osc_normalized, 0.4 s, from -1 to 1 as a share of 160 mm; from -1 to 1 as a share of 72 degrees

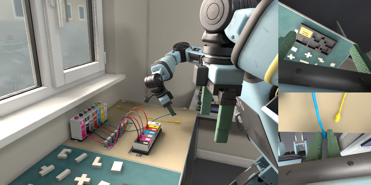R 348 -279 83, -51 -10 -86, 16 -99 1, 11. L 330 349 341, 1 0 -100, 0 100 0, 110. Base. Camera 453 742 526, 7 -95 -31, -100 -8 1

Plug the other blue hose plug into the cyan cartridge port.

[0.252, 0.227, 0.507, 0.027, -0.241, -0.079, 1.00, 0.000, 0.000, 0.000, 0.000, 0.000, 0.000, -1.00, 0.000, 0.000, 0.000]
